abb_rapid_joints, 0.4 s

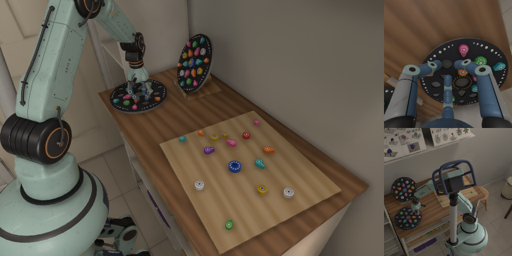R joints -41 33 99 -8 42 -67, 367 340 62, -1 1 -100, -40 92 1, 30, tips 0 -23 147, 20 11 146, -20 12 147. Torso joints 258. Base. Camera 66 -633 721, 37 66 -66, 85 -52 -5
MoveAbsJ [-41.0,32.6,99.4,-7.8,41.8,-66.9], vmax, fine, tool0;
g_MoveTo 30.3;
Set_thumb [0.0,-23.4,146.9];
Set_index [19.7,11.4,146.1];
Set_middle [-20.2,11.7,146.6];
Set_torso [258.2];
Set_base [0.0,0.0,0.0];

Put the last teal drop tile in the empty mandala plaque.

MoveAbsJ [-28.8,25.0,112.7,-7.1,35.2,-75.0], vmax, fine, tool0;
g_MoveTo 31.1;
Set_thumb [0.0,-23.6,147.0];
Set_index [20.1,11.8,146.2];
Set_middle [-20.5,12.1,146.6];
Set_base [0.0,-0.2,0.0];
